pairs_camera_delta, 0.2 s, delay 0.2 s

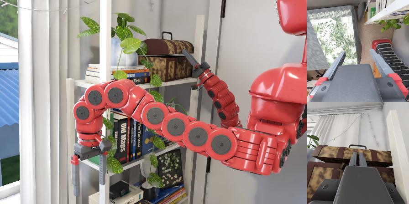R 150 -235 1290, -60 -77 22, 52 -16 84, 8. L -187 249 811, -4 98 21, 65 -13 74, 80. Camera 1657, 4 -98 -21

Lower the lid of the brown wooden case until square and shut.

R: position x=+0 y=+14 z=+3 rotation rx=+1.1 ry=+0.2 rz=+1.6 grip=-8 | L: position x=+0 y=+0 z=+0 rotation rx=+0.0 ry=+0.0 rz=+0.1
